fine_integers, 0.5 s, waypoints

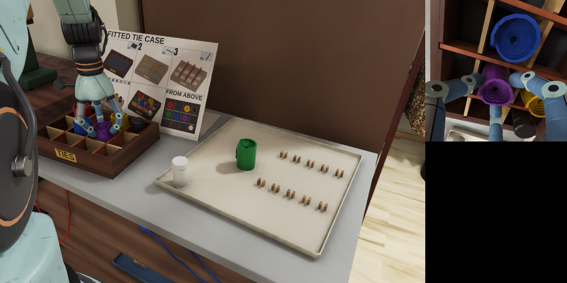R 436 347 71, -1 -2 -100, 99 -16 -1, 39, tips 0 -28 147, 24 14 146, -24 13 146. Base. Camera -65 -249 488, 75 40 -53, 48 -88 1
43556,34659,7125,23819,20358,-369,3934,0,-2787,14676,2392,1403,14621,-2389,1343,14625,0,0,0

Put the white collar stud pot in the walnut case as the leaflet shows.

43556,34659,7025,23819,20361,-368,6016,0,-3815,14679,3304,1914,14623,-3306,1855,14628,-6,-7,0
